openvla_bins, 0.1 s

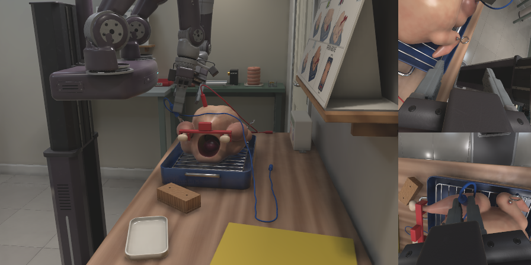R -66 -75 1146, -19 98 9, -11 -11 99, 13. L -44 -131 1331, -24 87 -44, -93 -34 -17, 70. Base. Camera 1283, -2 -96 -27

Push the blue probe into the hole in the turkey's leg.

129 132 129 128 128 128 0 127 128 128 128 128 128 191 128 128 128
